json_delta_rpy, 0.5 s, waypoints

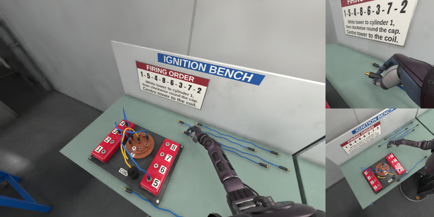R 534 -275 885, 43 48 -76, 88 -43 22, 4, tips 13 27 104, 13 50 105, 6 37 53, -9 36 47, -18 35 42. Base. Camera 129 -20 1568, 68 -15 -72, -22 -98 0

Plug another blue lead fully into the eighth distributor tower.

{"arm": {"position": {"x": -20.6, "y": 46.3, "z": 29.8}, "rotation": {"roll": -14.8, "pitch": -7.6, "yaw": 16.4}, "grip": 0.00, "thumb": {"thumb_x": 1.6, "thumb_y": 11.3, "thumb_z": -3.1}, "index": {"index_x": 2.0, "index_y": -11.5, "index_z": -3.9}, "ring": {"ring_x": -0.4, "ring_y": -0.5, "ring_z": 0.5}, "little": {"little_x": 0.3, "little_y": 0.0, "little_z": -0.1}}}
